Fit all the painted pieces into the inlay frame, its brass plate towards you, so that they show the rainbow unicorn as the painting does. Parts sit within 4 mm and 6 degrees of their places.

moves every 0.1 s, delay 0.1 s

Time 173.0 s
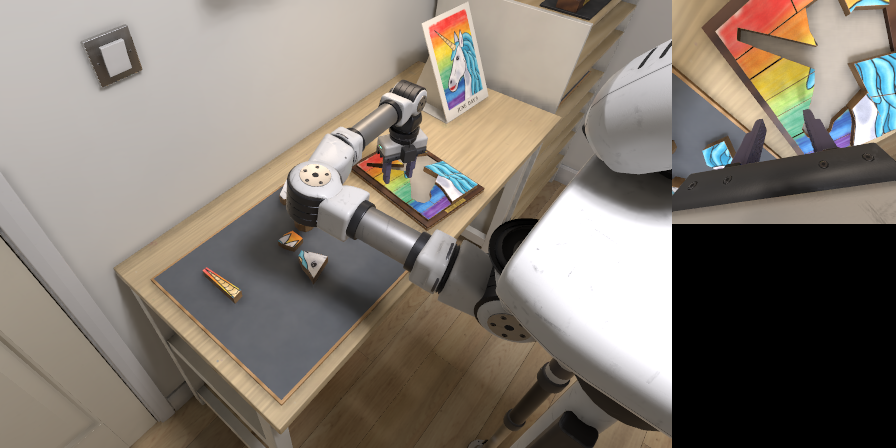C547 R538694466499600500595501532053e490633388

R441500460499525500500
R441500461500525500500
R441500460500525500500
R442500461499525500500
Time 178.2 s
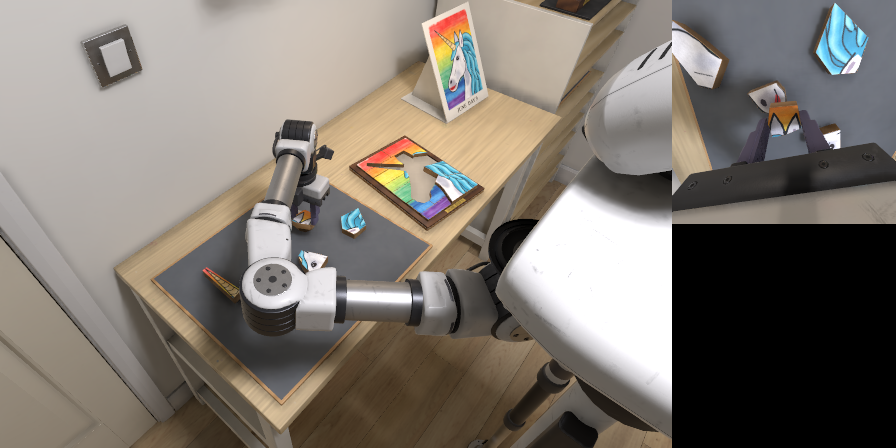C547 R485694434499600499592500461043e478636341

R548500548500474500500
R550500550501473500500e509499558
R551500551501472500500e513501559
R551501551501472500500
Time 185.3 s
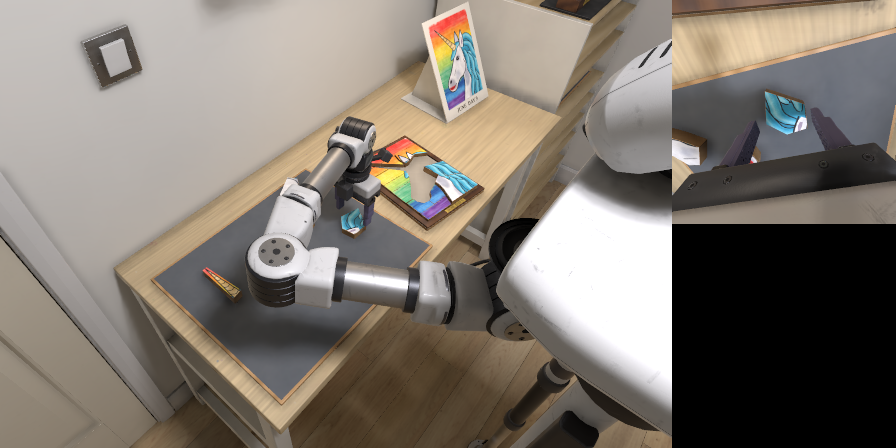C547 R511698438499600499574500433073e479637354

R498501498500501500500
hold
hold
hold
hold
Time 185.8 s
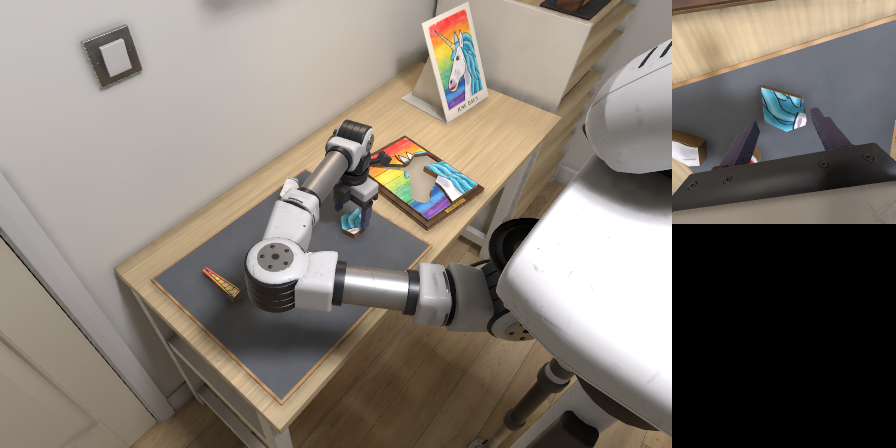C547 R511698437499600499573500431073e479637352

hold
R500501500
R500502500
R500504500
R500505500
R500507499
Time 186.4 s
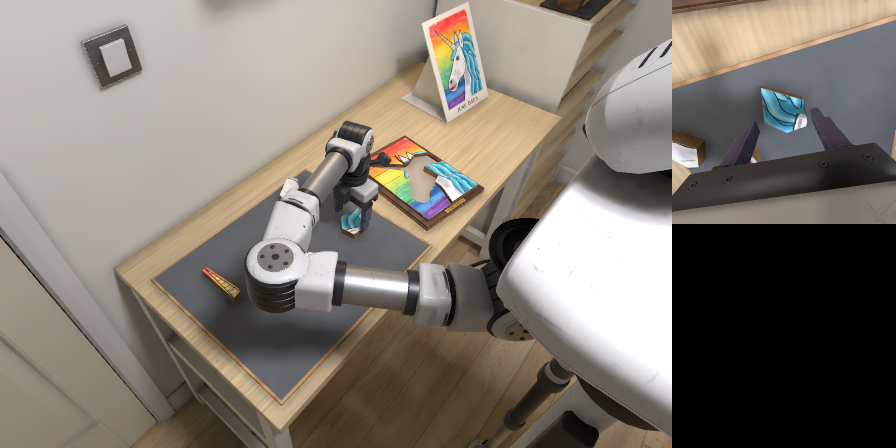C547 R511699437499600500573500431073e479638352

R500508499e500507500
R500508500e500508501
R500507500
R500504500
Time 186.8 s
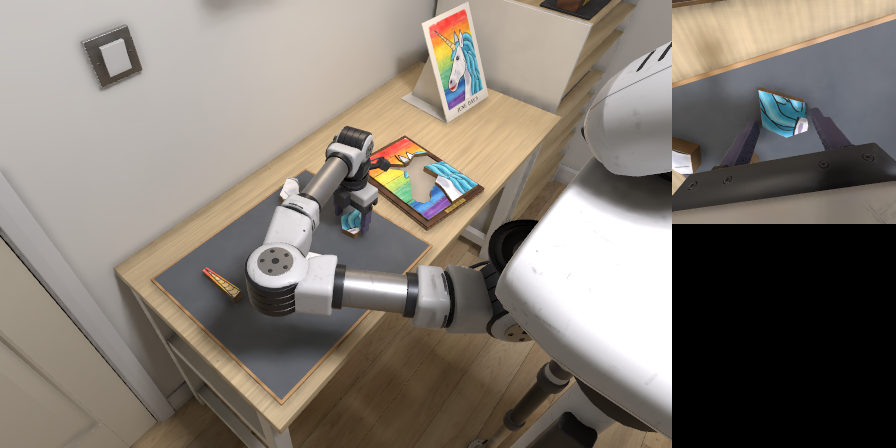C547 R511702437499600499573500431073e478640352

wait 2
R500500500500500500460
R500500500500500500460
R500500500500500500460
hold
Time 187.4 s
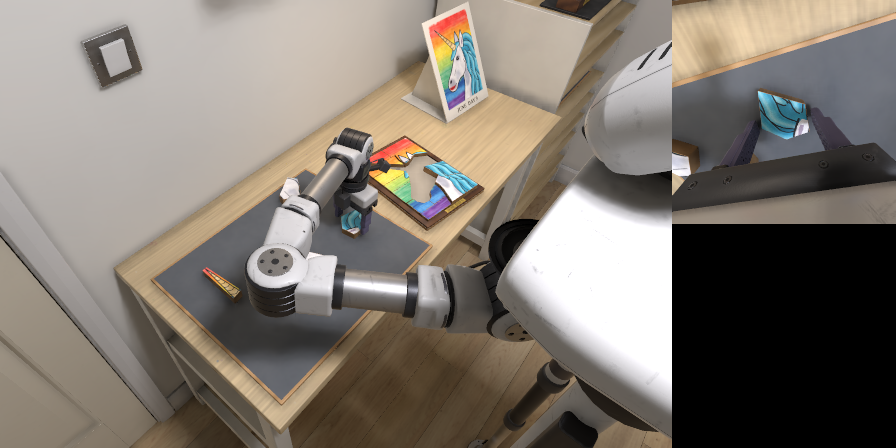C547 R511703437499600499573500431073e478641352

R500500500500500500490
R500500500500500500490
R500500500500500500490
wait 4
R500498500
R500496500
R500489500
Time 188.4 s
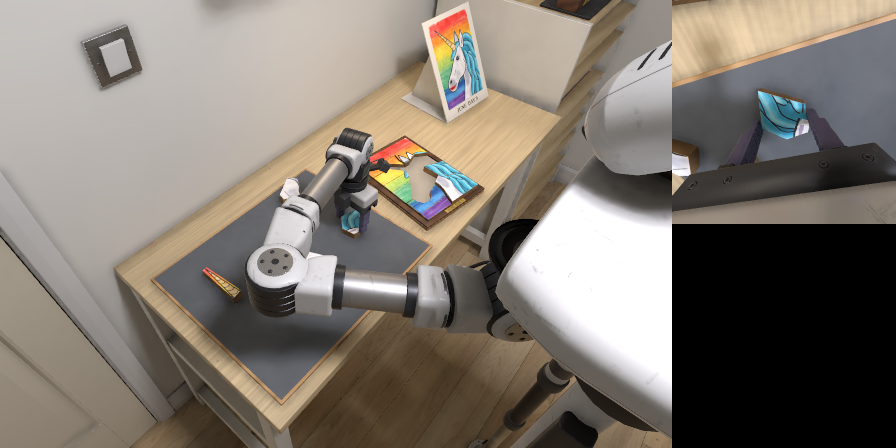C547 R511703437499600499573500431063e478641352

R501484501
R503481504500503500500
R507482509500506500500
R514487516500511500500
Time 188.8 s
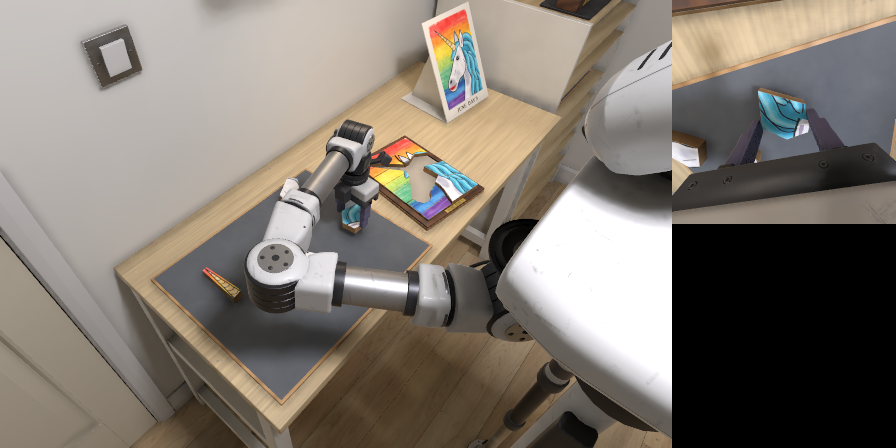C547 R511697438499600500572500430063e479638352

R521494524500517500500
R529498534500524500500
R536500542500529500500
R542500549500534500500
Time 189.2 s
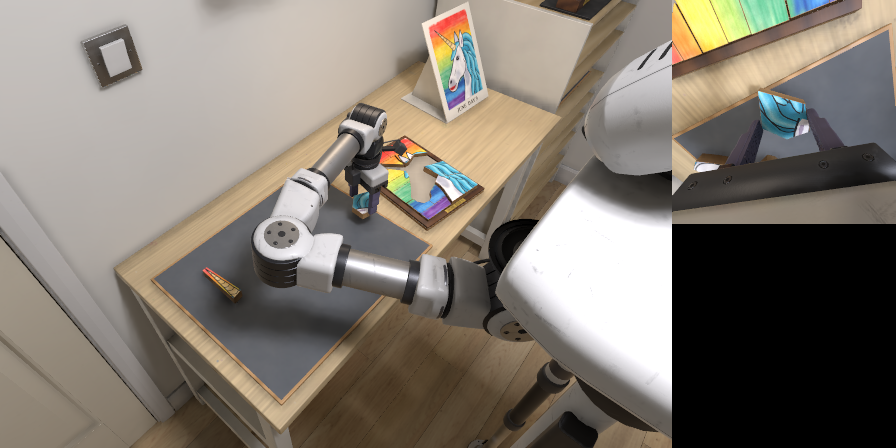C547 R519694447500600499554500416063e481636364

R545500553501537500500
R547500556501538500500
R548501556501539500500
R547502554500538500500
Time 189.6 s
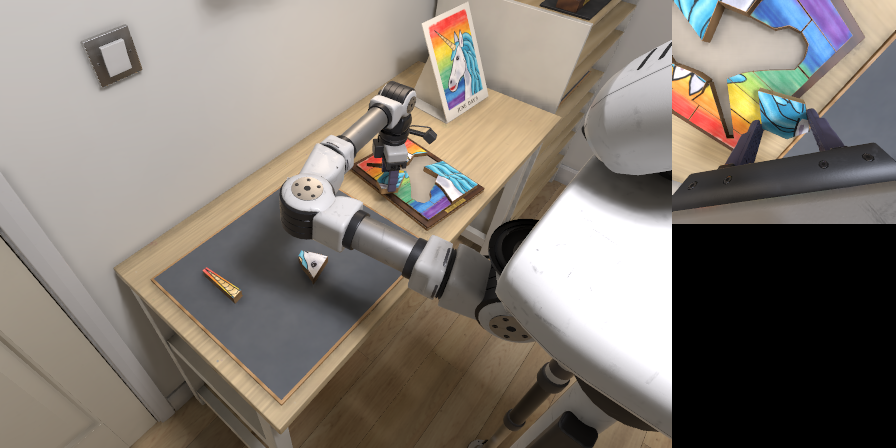C547 R537694468499600499506499400063e490636390

R544503551501536500500
R538505545501531500500
R531506537501526500500
R523506528501519500500
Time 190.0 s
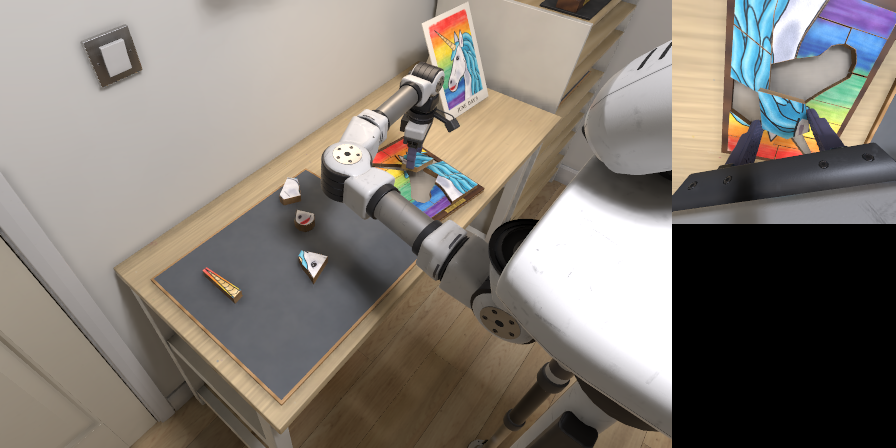C547 R556695489499600499457499410063e507638411

R516506520501513500500
R508504511500507500500
R503502505500503500500
hold
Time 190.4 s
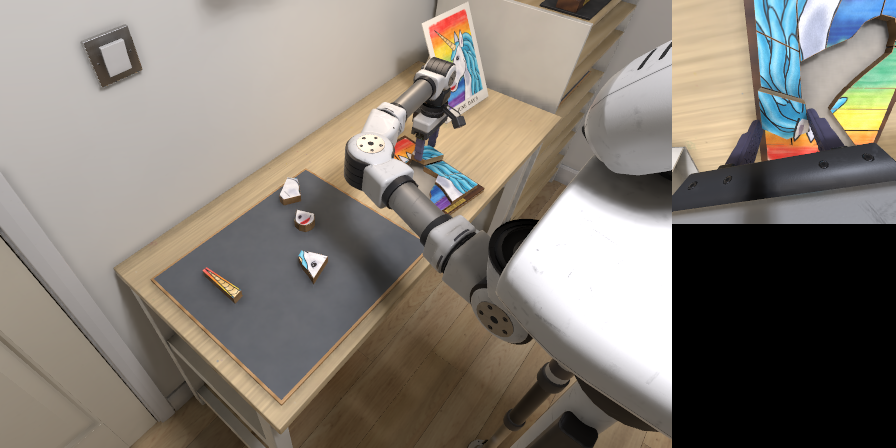C547 R563697497499600499439499421063e517639419

hold
R500500500
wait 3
R500500500500501500500
hold
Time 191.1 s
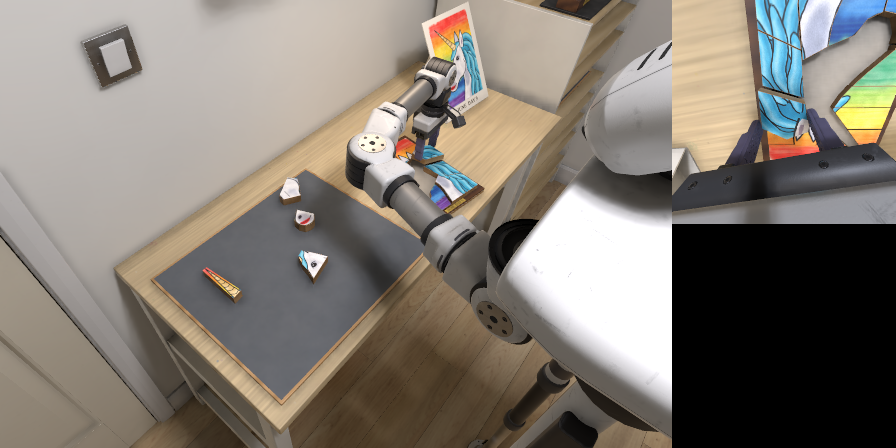C547 R563697498499600500439499421063e517639419

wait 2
R500501500500501500500
R500502500
R500503500
R500503500
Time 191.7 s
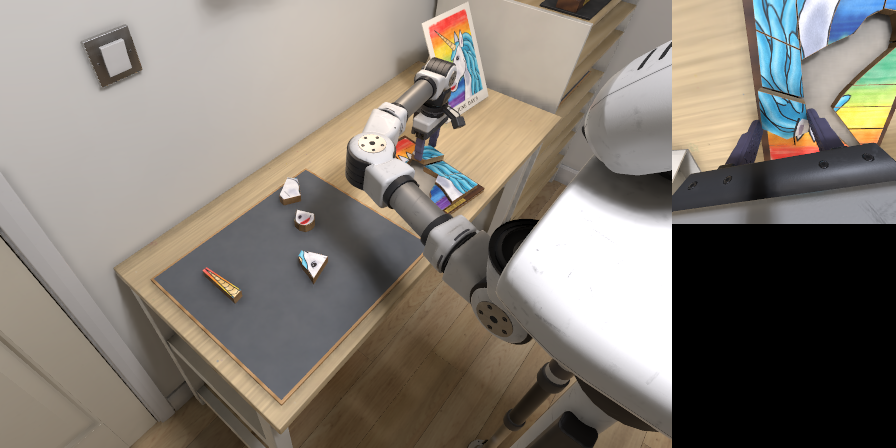C547 R563697498499600500437499422063e517639419

R500503499
R499503499
R499503499
R499503499501500499500
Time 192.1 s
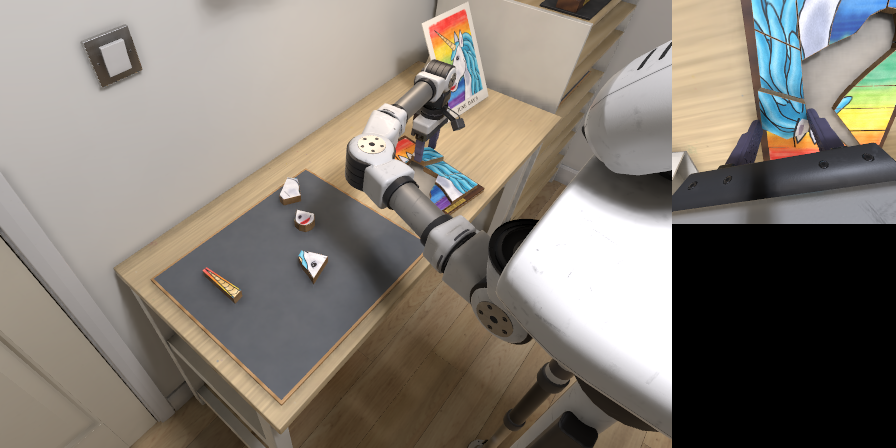C547 R563699498499600500437499422063e517640419

R500503499
R499503499499500500500
R499504500
R499504500499500500500
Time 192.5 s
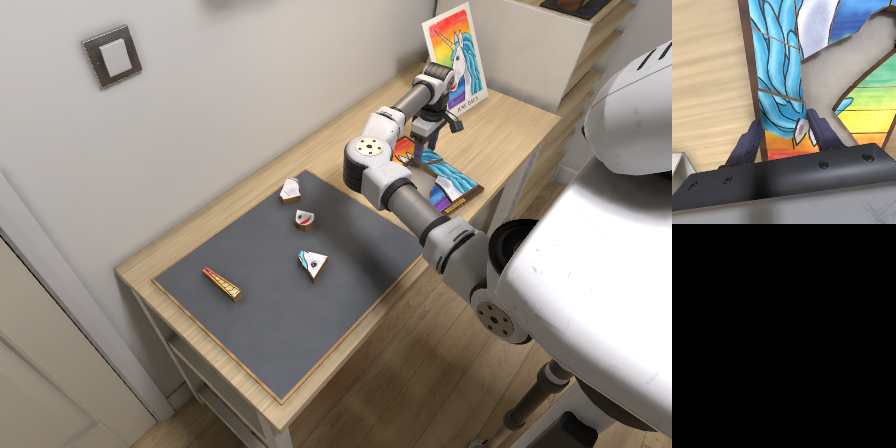C547 R563700497500600500437500422063e516641419

R500504500
R500503500
R501503500501500501500
R501502501
